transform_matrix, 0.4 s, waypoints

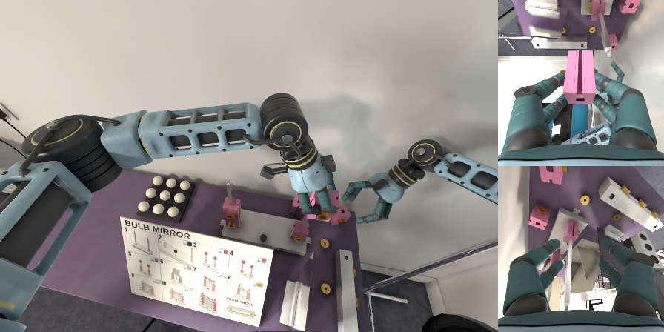R 403 -331 979, -14 49 -86, -97 -26 1, 57, tips 18 -37 131, 19 37 131, -19 36 131, -19 -36 131. L 350 -173 1141, -13 -49 -86, 97 -25 0, 33, tips 18 23 130, 19 -26 131, -19 -26 131, -19 24 130. Base. Head -2 52. Camera 129 -6 1546, 61 -2 -79, -4 -100 0
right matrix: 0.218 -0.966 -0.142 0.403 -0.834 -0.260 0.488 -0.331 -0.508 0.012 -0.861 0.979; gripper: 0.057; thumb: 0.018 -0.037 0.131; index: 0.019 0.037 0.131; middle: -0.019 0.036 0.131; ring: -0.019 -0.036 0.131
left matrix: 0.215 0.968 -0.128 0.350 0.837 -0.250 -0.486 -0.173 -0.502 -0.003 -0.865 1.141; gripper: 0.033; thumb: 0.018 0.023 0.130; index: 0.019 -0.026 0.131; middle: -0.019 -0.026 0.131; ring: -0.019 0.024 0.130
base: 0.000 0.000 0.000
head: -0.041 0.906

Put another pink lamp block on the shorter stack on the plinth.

right matrix: 0.218 -0.966 -0.142 0.403 -0.834 -0.260 0.487 -0.331 -0.507 0.012 -0.862 0.979
left matrix: 0.229 0.963 -0.143 0.402 0.827 -0.270 -0.493 -0.187 -0.514 -0.005 -0.858 1.133; gripper: 0.019; thumb: 0.018 0.003 0.123; index: 0.019 0.008 0.116; middle: -0.019 0.006 0.117; ring: -0.019 -0.006 0.117
